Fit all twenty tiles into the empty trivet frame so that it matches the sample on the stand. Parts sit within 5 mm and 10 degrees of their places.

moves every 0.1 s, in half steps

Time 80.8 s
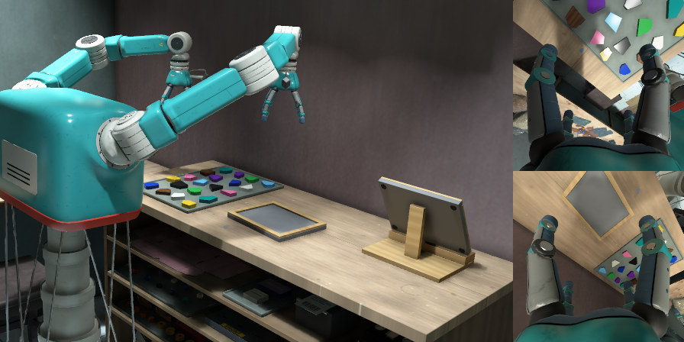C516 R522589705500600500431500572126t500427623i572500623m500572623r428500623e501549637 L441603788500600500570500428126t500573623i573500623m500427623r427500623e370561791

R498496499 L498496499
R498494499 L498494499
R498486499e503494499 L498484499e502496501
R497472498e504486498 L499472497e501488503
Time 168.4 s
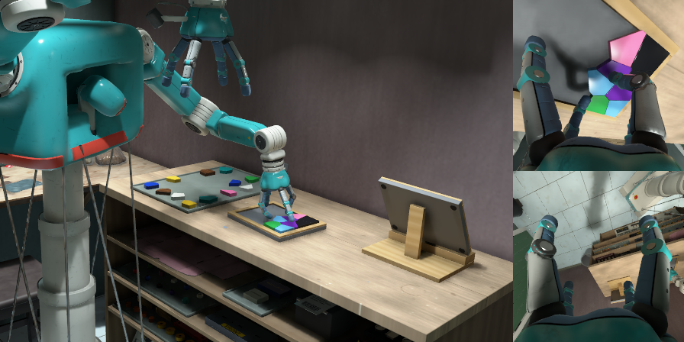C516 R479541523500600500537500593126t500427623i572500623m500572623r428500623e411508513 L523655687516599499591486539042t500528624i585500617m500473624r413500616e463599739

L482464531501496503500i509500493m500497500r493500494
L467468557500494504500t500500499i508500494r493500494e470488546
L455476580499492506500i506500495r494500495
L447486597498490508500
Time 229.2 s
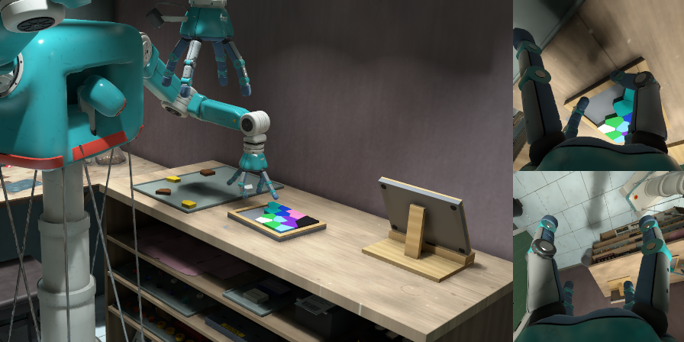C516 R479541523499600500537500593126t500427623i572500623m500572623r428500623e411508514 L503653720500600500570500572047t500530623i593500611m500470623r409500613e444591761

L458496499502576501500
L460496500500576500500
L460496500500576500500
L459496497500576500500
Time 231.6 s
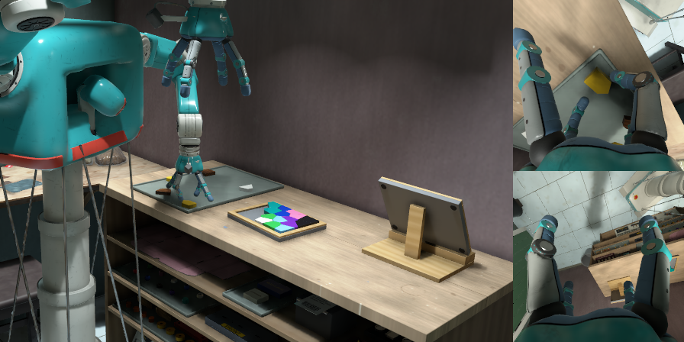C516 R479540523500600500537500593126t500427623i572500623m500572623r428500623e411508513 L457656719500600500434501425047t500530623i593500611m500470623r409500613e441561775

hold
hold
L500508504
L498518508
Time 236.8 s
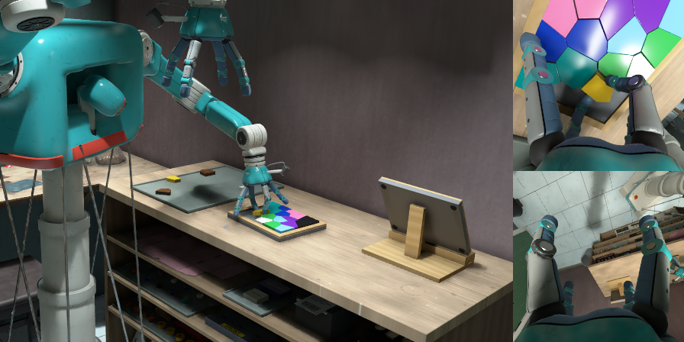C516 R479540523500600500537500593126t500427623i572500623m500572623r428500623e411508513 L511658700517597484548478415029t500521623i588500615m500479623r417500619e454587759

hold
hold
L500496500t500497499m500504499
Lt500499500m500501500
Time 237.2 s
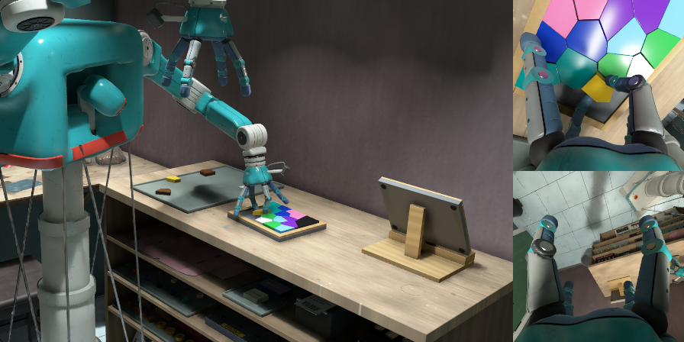C516 R479540523500600500537500593126t500427623i572500623m500572623r428500623e411508513 L511658700517597484548478415029t500521623i588500615m500479623r417500619e454586759

L500494500t500502500m500499500
L497492501t500503500m500497500
L497482501t500504500m500496500
L495474502t500507500i502500498m500492500r496500498
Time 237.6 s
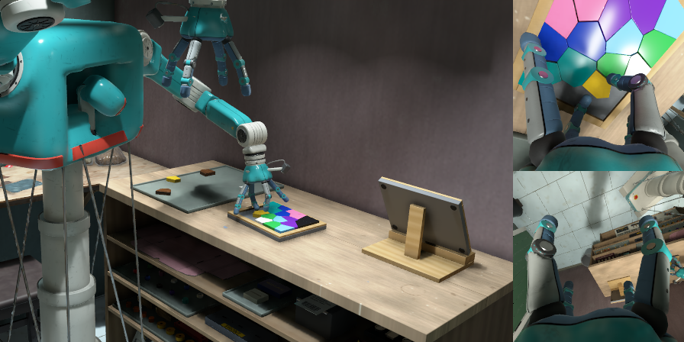C516 R479540523500600500537500593126t500427623i572500623m500572623r428500623e411508513 L511656699517597484548477415036t500525623i588500615m500475624r417500618e454586759

L478468513502504501500i505500496r491500494
L454468529505510503500i504500497r491500494
L428472545508514502500r495500496
L406480558508518502500i503500497r497500497
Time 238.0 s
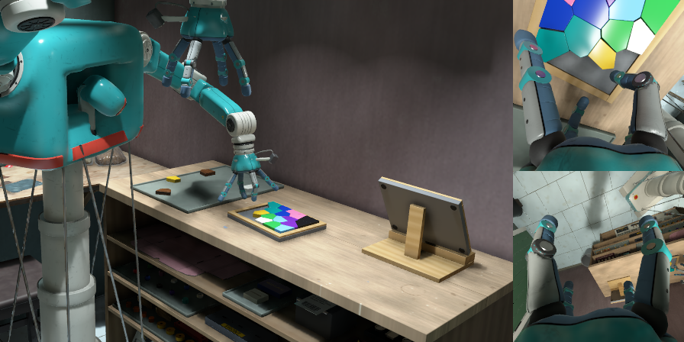C516 R479541523499600500537500593126t500427623i572500623m500572623r428500623e411508514 L500650707515598487542482411047t500530623i591500613m500469624r409500613e450578766

L399486563507520504500i504500497r496500496
L396492564509520504500r495500496
L398496561509518504500
L397498563508518506500i503500497
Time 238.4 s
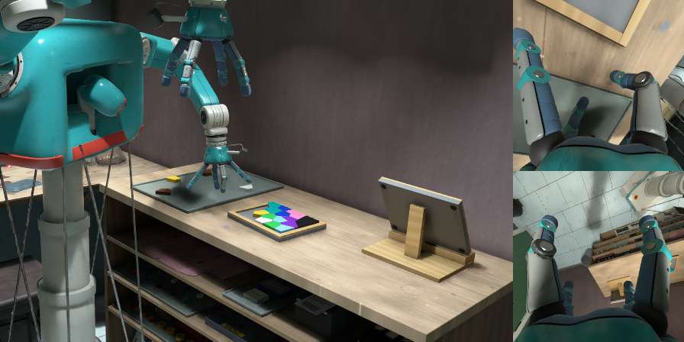C516 R479540523499600500537500593126t500427623i572500623m500572623r428500623e411508514 L477649720510599491529489405047t500530623i593500611m500469624r404500609e439560776

L397500563508518506500i503500497
L396502564508520506500i503500497
L396506564508520506500i502500498
L396508564508520506500
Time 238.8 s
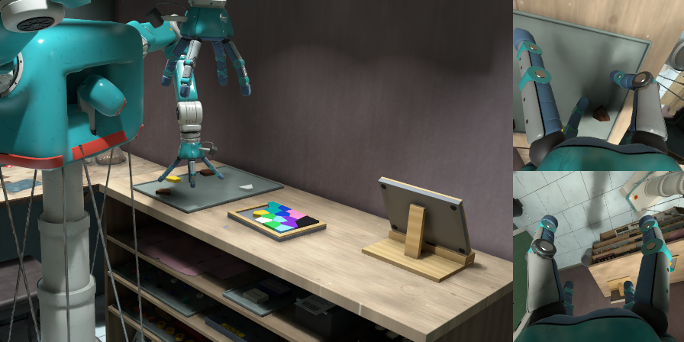C516 R479540523499600500537500593126t500427623i572500623m500572623r428500623e411508514 L455650734505600496515495401047t500530623i592500612m500469624r404500609e435542778

L397512563506518505500
L400516562506518505500i502500498
L422520548506514505500i502500498
L445522533504510504500i502500498
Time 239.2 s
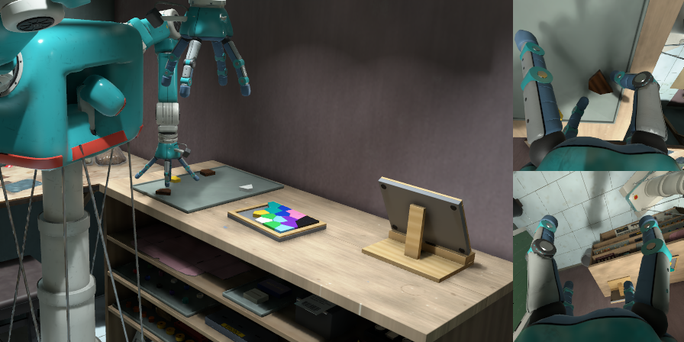C516 R479540523500600500537500593126t500427623i572500623m500572623r428500623e411508514 L437654746501600500503500400047t500530623i591500613m500469624r404500609e430537779

L471514517
L490504506502502501500
Li504500497
hold
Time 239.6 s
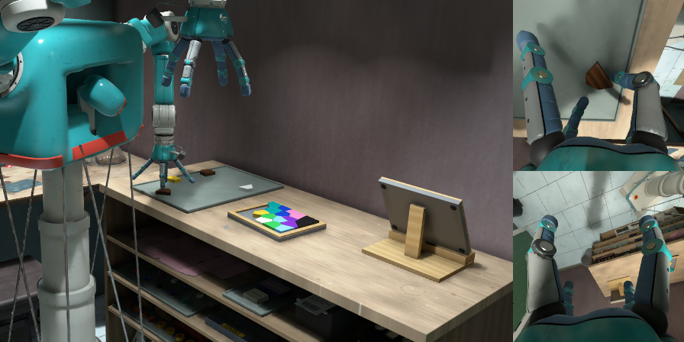C516 R479540523500600500537500593126t500427623i572500623m500572623r428500623e411508513 L434656747500600501502501400047t500530623i591500613m500469624r404500609e427538780

hold
Li503500497
L503498499i503500497
Li503500497
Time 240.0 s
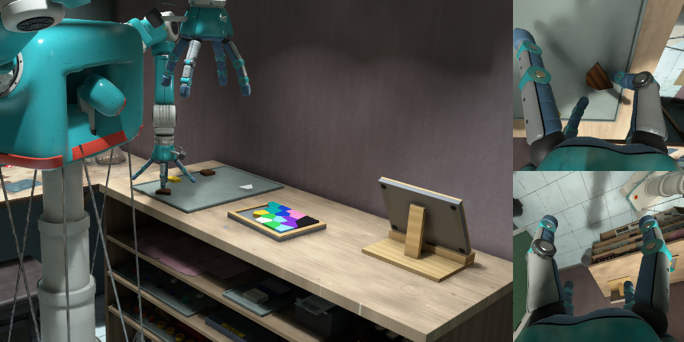C516 R479540523500600500537500593126t500427623i572500623m500572623r428500623e411508513 L435656747500600501502501400047t500530623i593500612m500469624r404500609e427538780

hold
Li503500497
Li503500497
hold
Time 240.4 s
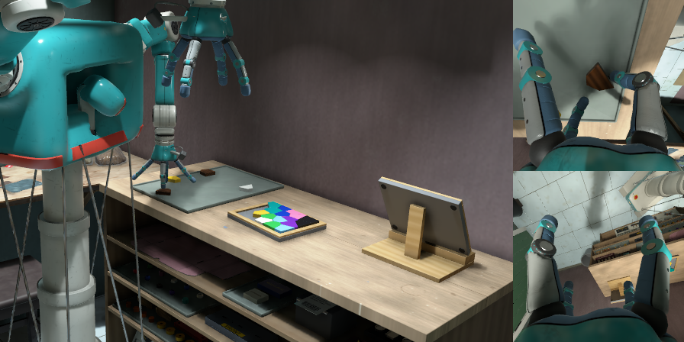C516 R479540523500600500537500593126t500427623i572500623m500572623r428500623e411508513 L435656747500600501502501400047t500530623i592500612m500469624r404500609e427538780

L500502500t500495500m500506499
L502512501500498500500
L500522500t500495500m500506500
L498528499t500495500m500505500
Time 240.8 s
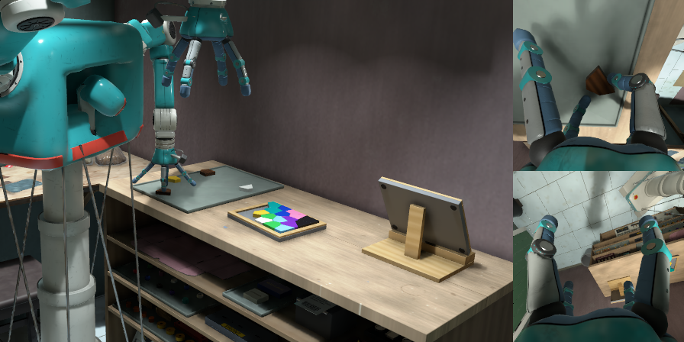C516 R479540523500600500537500593126t500427623i572500623m500572623r428500623e411508513 L435660747500600501503501400037t500525623i592500612m500475623r404500609e425542781

L498522499t500495500m500505500
L500508500t500495500m500505500
Lt500495500m500505500
Lt500498499m500503499
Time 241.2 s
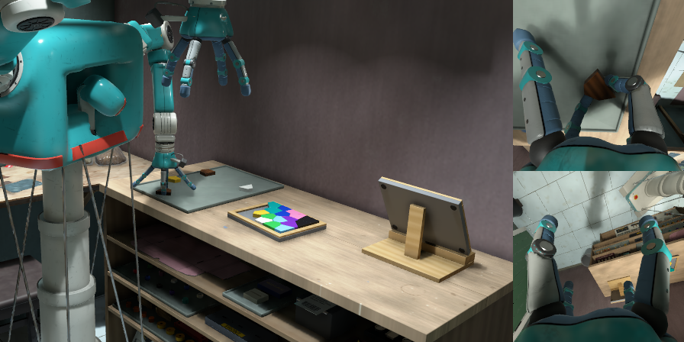C516 R479540523500600500537500593126t500427623i572500623m500572623r428500623e411508513 L435662747500600501502501400029t500521624i592500612m500478624r404500609e423546781

L499490502t500496498i502500498m500507497r502500502
L499476502i500500499r504500503e520472496
L509464491500504500500t500494498i499500501m500508497r505500504
L528460476500510500500r504500503
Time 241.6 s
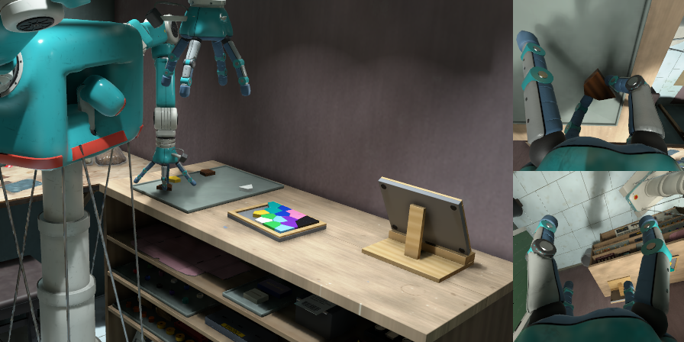C516 R479540523500600500537500593126t500427623i572500623m500572623r428500623e411508514 L437657745500600501500501400028t500520623i590500614m500479623r408500612e427541780

L552462459501516498500i499500500r505500504
L574470441501522498500m500508497r505500504
L589476430503526499500r505500503
L593482426503526499500i495500503r502500501
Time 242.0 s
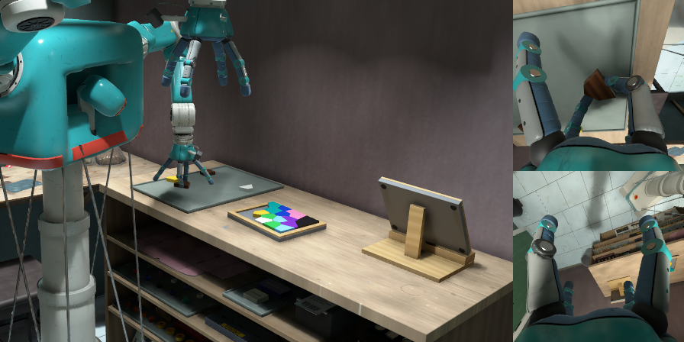C516 R479540523500600500537500593126t500427623i572500623m500572623r428500623e411508513 L453651733501600502484502401028t500520623i589500614m500479623r414500616e435543778

L594488424503526499500
L593492426503526499500r503500502
L594492424503528499500
L597494423502528496500
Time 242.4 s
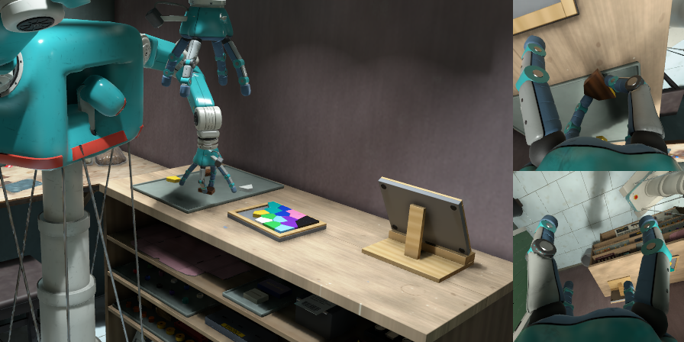C516 R479540523500600500537500593126t500427623i572500623m500572623r428500623e411508513 L474650716502600504464504407028t500520623i584500617m500479623r416500618e443562775

L597498423502526496500
L596500425503526499500
L593502426503526499500
L593508426503526499500
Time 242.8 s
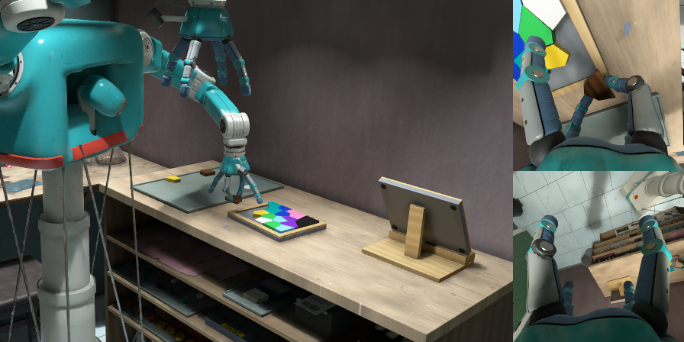C516 R479540523500600500537500593126t500427623i572500623m500572623r428500623e411508513 L494651700504600505447506416028t500520623i584500617m500479623r417500618e457578762

L582514434503524499500
L560518452503518499500
L534516472501510498500
L512506490501504498500
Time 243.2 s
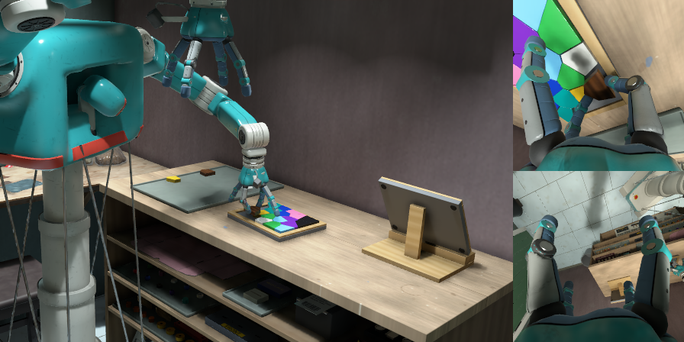C516 R479541523500600500537500593126t500427623i572500623m500572623r428500623e411508513 L506654691504600507438508422028t500520623i584500617m500479623r417500618e467585749

hold
hold
hold
hold
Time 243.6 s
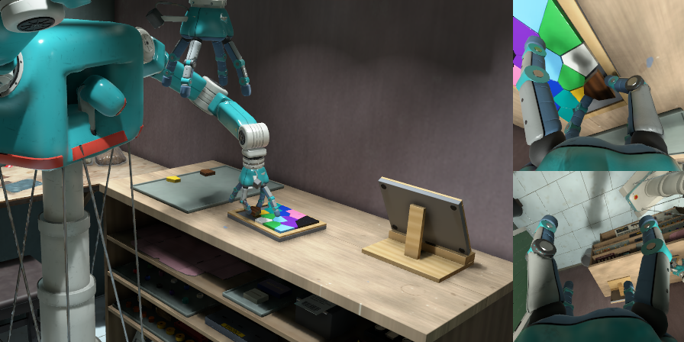C516 R479541523500600500537500593126t500427623i572500623m500572623r428500623e411508513 L506654691505600507437508422028t500520623i584500617m500479623r417500618e468585749

L497504501502502501500
L496510500504502502500
L496512500
L499510502
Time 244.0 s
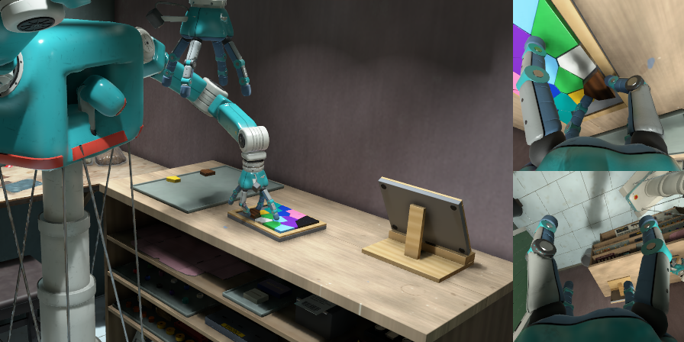C516 R479541523500600500537500593126t500427623i572500623m500572623r428500623e411508514 L505657691504600509437509423028t500520623i584500617m500479623r417500618e468586748

L502506501
L504500500
hold
hold
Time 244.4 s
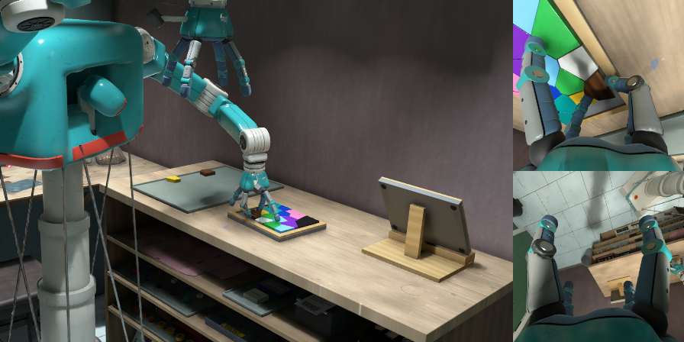C516 R479541523500600500537500593126t500427623i572500623m500572623r428500623e411508514 L506657691504600508437509423028t500520623i584500617m500479623r417500618e468586747

L500498500
hold
hold
Lt500495498i499500501m500507498
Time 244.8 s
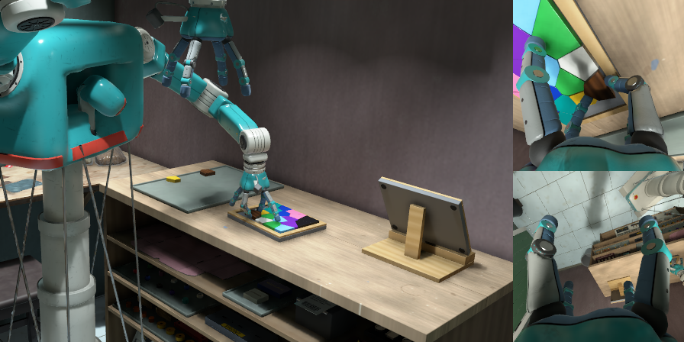C516 R479541523500600500537500593126t500427623i572500623m500572623r428500623e411508514 L506657691504600508437509423028t500520623i584500617m500479623r417500618e468587747

L498496499t500498499m500503499
L497494501t500501500i500500499m500499500
L499492502t500502500i500500499m500498500
L499482502t500503500i501500499m500497500
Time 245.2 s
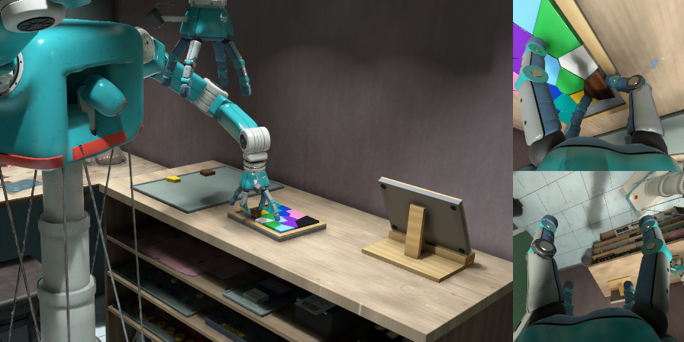C516 R479541523500600500537500593126t500427623i572500623m500572623r428500623e411508514 L506657691504600508437509423032t500522623i583500617m500477624r417500618e468586747

L498472504500498500500t500504500m500496500
L497466523500486500500t500509500i505500498m500492500r494500496e489488521
L497466550498470499500i507500496r491500493
L495474580496456498500i508500494r490500493
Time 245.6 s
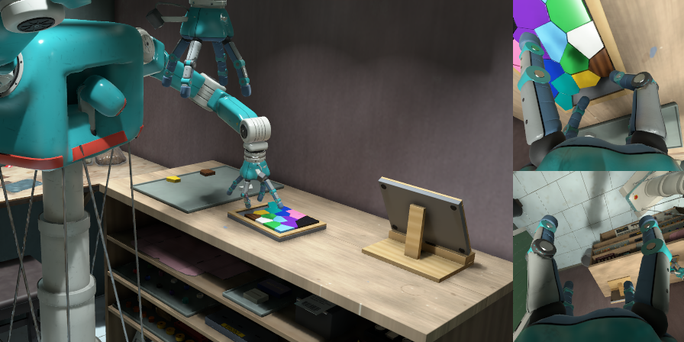C516 R479541523499600500537500593126t500427623i572500623m500572623r428500623e411508514 L506650698503600508449508414047t500530624i589500614m500470624r412500614e466583752

L494482606495446497500i507500494r492500494
L492490614495444497500i506500495r494500496
L494494615495444497500
L494498615496442500500
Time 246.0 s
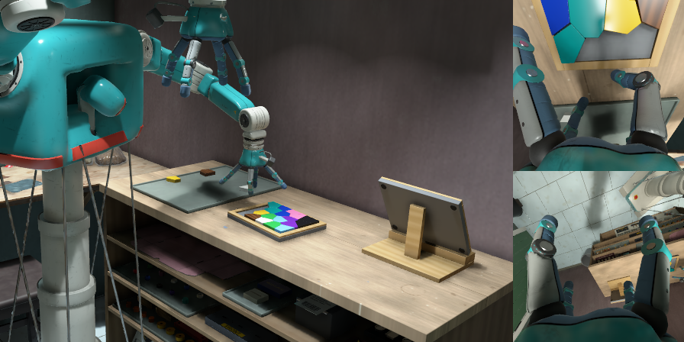C516 R479540523500600500537500593126t500427623i572500623m500572623r428500623e411508514 L505649720502600505484506402049t500531623i596500609m500469624r405500609e455573766

L493502617496442500500r499500499
L493506617496442500500r498500498
L493508617496442498500
L495512614496444498500
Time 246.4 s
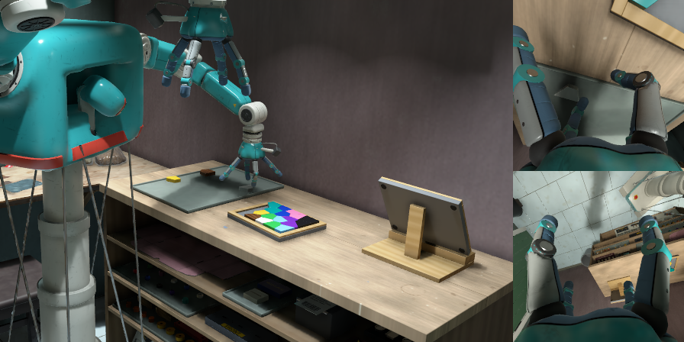C516 R479540523500600500537500593126t500427623i572500623m500572623r428500623e411508514 L503650748501600502532502405049t500531623i596500609m500469624r405500610e446563773

L495518609497446501500
L495524587497454501500
L495524558497466501500
L496514527500484500500e489520499
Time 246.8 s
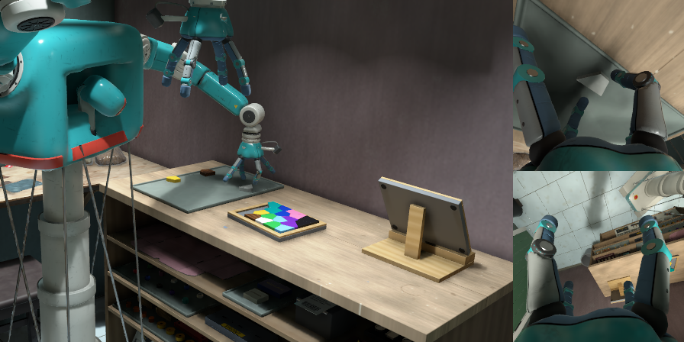C516 R479540523500600500537500593126t500427623i572500623m500572623r428500623e411508514 L503655764500600500559500419049t500531623i596500609m500469624r406500610e442563775

L498504508e494512499
L497500501500500500500
hold
hold
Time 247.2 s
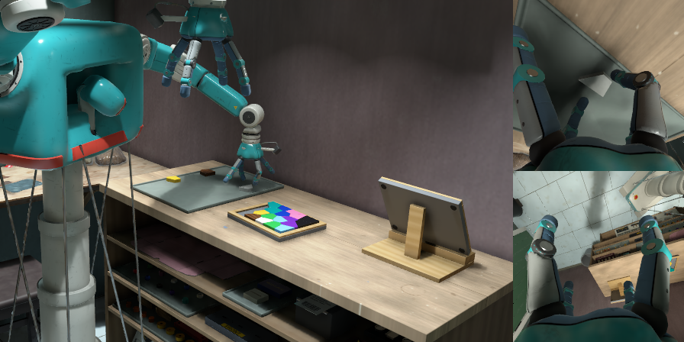C516 R479540523500600500537500593126t500427623i572500623m500572623r428500623e411508513 L502656764500600500559500420049t500531623i596500609m500469624r406500610e441565775

L496508498t500495500m500505500
L496518498t500494500m500506500
L498524499t500494500m500506500
L498524499t500494500m500506500
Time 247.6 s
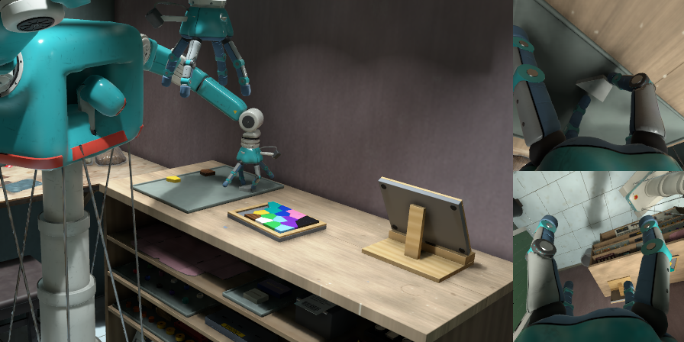C516 R479540523500600500537500593126t500427623i572500623m500572623r428500623e411508513 L502660764500600500559500419038t500525623i596500609m500474624r406500610e441568774

L498514499t500494500m500506500
Lt500494500m500506500
Lm500502500
L499496502t500496498i499500501m500507497r499500499
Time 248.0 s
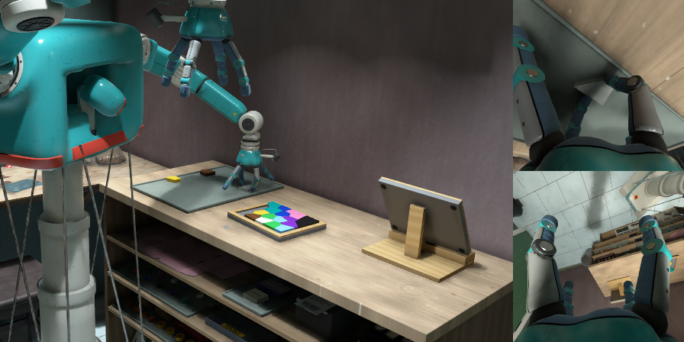C516 R479540523500600500537500593126t500427623i572500623m500572623r428500623e411508513 L502661764500600500559500419031t500521624i596500609m500476624r406500610e441569773

L499484502t500495497i496500503m500509496r501500501
L499468497t500494497i495500504m500511496r503500503
L503456477499500497500t500493498i495500504r504500503
L508452453498500495500t500493498i495500504
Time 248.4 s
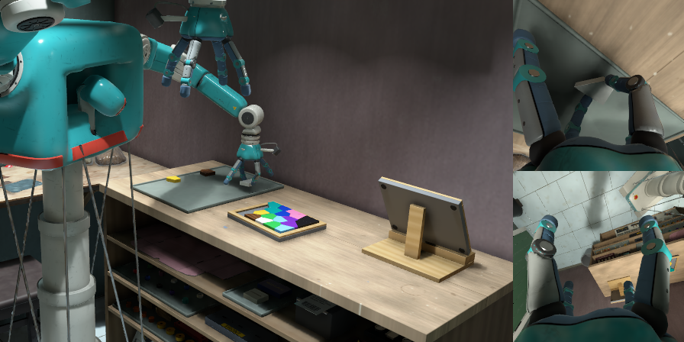C516 R479540523500600500537500593126t500427623i572500623m500572623r428500623e411508514 L503655761502600500559499419030t500521624i591500613m500478624r409500613e441565775

L518458420498500495500i495500504r503500502
L522468393496500494500i494500504r504500503
L527480379496500491500
L527488375496500491500r504500503
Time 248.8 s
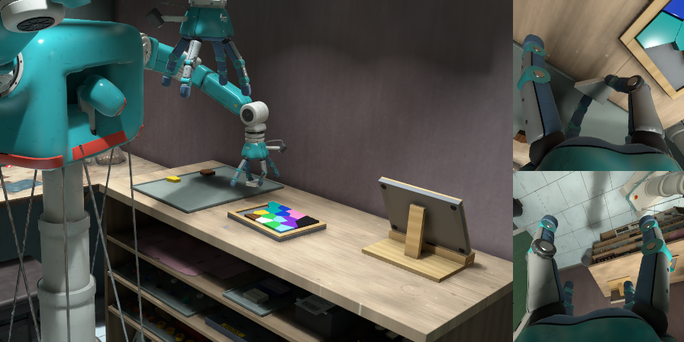C516 R479541523500600500537500593126t500427623i572500623m500572623r428500623e411508513 L508649738507600498559494419030t500521624i585500617m500478624r413500616e445566773

L526498377496502494500i497500501r502500501
L523506382496502494500
L517518408496500494500
L512524441498500495500r502500501
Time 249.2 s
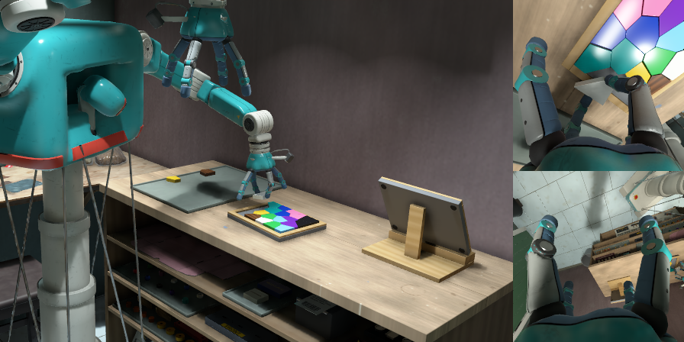C516 R479541523500600500537500593126t500427623i572500623m500572623r428500623e411508513 L513652715511599496558490419030t500521624i582500618m500478624r415500617e453578764

L505516471
hold
L497498501498500499500
hold
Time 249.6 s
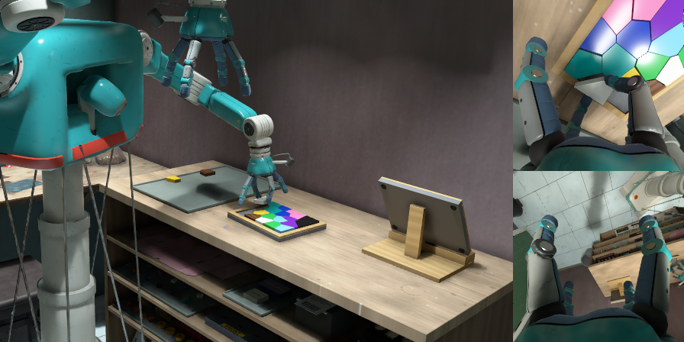C516 R479540523500600500537500593126t500427623i572500623m500572623r428500623e411508513 L513654713512599495558489419030t500521624i582500618m500478624r416500618e455581762

hold
L501502503496500507500
L499506506492500516500
L500508504496500513500
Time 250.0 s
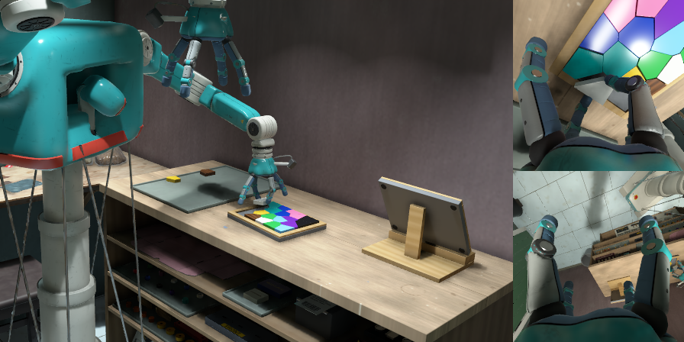C516 R479541523500600500537500593126t500427623i572500623m500572623r428500623e411508513 L513655714505600492559490420030t500521624i582500618m500478624r417500618e455581761

L499506502
L497508501
L499510502
L502508501
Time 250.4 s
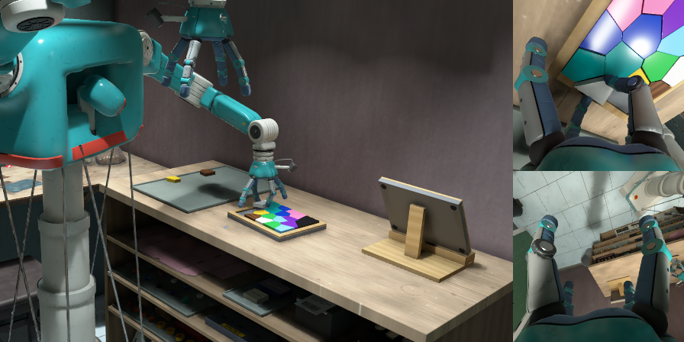C516 R479540523500600500537500593126t500427623i572500623m500572623r428500623e411508513 L513657714505600492559491420030t500521624i582500618m500478624r417500618e456582760

L507502499
hold
hold
hold
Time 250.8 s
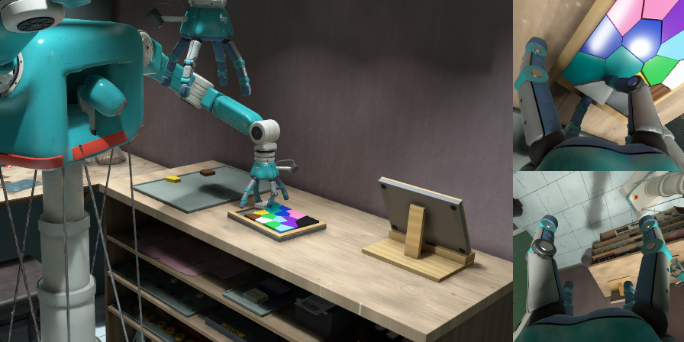C516 R479540523500600500537500593126t500427623i572500623m500572623r428500623e411508513 L514658714505600492559491420030t500521624i582500618m500477624r417500618e456583760

hold
hold
L497496501
hold
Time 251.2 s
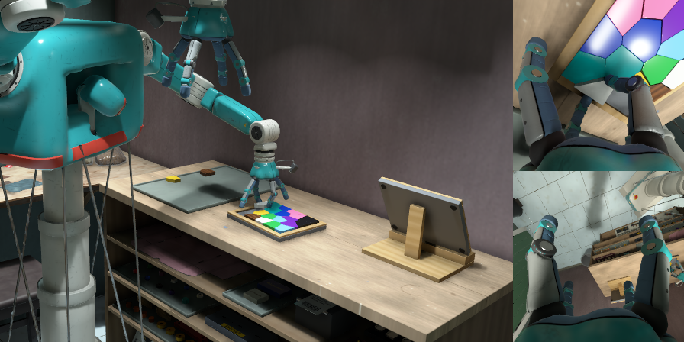C516 R479541523500600500537500593126t500427623i572500623m500572623r428500623e411508513 L514658714505600492559491420030t500521624i582500618m500478624r417500618e456583760

hold
hold
Lt500497499m500505499
L497496501t500501500m500501500
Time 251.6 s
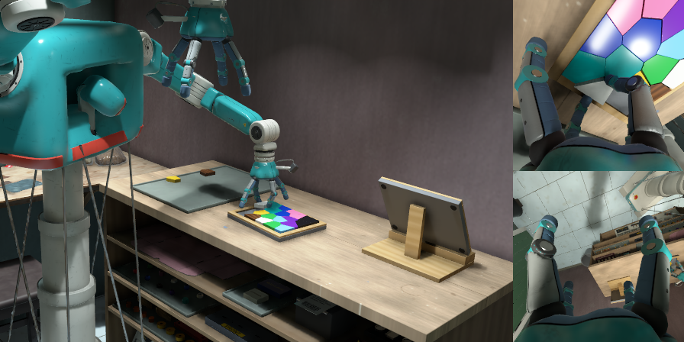C516 R479540523500600500537500593126t500427623i572500623m500572623r428500623e411508513 L514658714505600492559491420030t500521624i582500618m500477624r417500618e456583760

L497494501t500502500m500499500
L500492500t500503500m500497500
L500484500t500503500m500496500e496500503
L496474503500498500500t500507499i504500498m500493499r496500498
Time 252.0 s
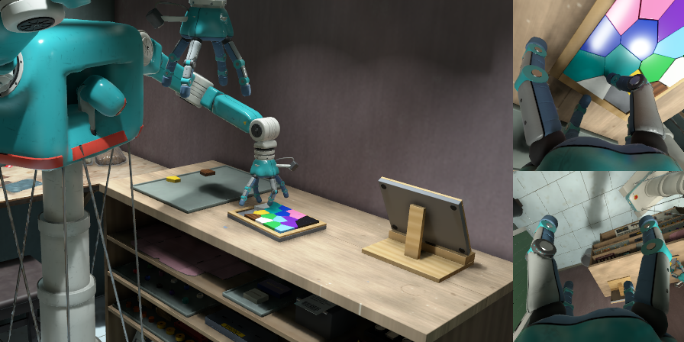C516 R479541523500600500537500593126t500427623i572500623m500572623r428500623e411508513 L514655714505600492559491420037t500525624i583500618m500474624r416500618e456582760

L480468517499486502500t500507499i507500496m500494499r492500495
L460466536499470502500i508500495r491500493
L436474557500456504500i508500494
L419482573499448506500i507500495
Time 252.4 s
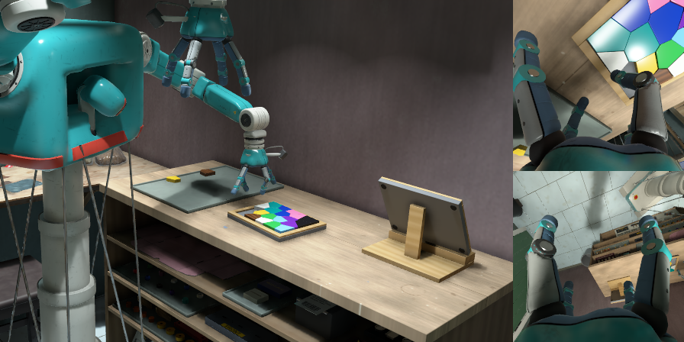C516 R479540523499600500537500593126t500427623i572500623m500572623r428500623e411508514 L504650723504600493577492437048t500531623i591500612m500469623r410500614e449576768

L413486580499444506500i506500496r495500495
L413490580502442505500
L413494580502442505500i501500499e421442537
L411498579500442504500i501500499
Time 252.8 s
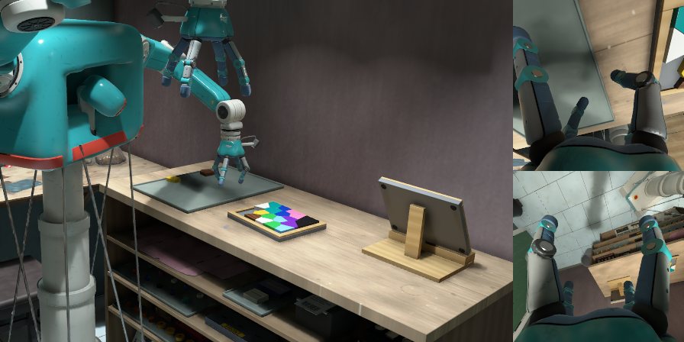C516 R479541523499600500537500593126t500427623i572500623m500572623r428500623e411508514 L485648740503600495597495475049t500531623i595500610m500469623r408500612e433562778

L410500582502442505500
L410500582502444505500
L410502580502444505500
L410504582503442504500
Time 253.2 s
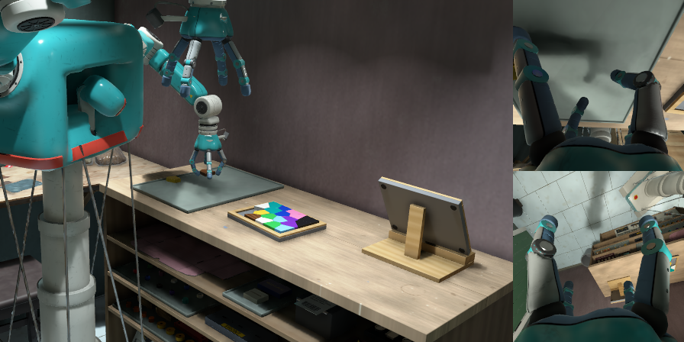C516 R479540523499600500537500593126t500427623i572500623m500572623r428500623e411508514 L466649757502600497599499517049t500531623i595500610m500469623r408500612e414553781

L410506582504442502500e375520486
L410508582504442502500e360556468
L410512582503442504500e364574450
L413516580503444504500e384578437
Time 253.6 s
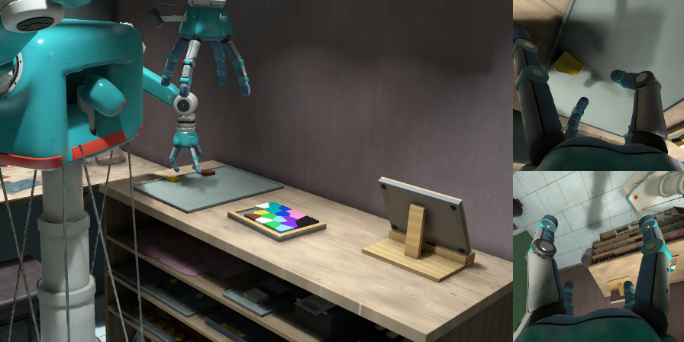C516 R479540523500600500537500593126t500427623i572500623m500572623r428500623e411508514 L447651774501600499582500557049t500531623i595500610m500469623r408500612e385562775

L432520560504456502500e421568443
L454522538504468502500e456552458
L477516520501482503500e482530478
hold
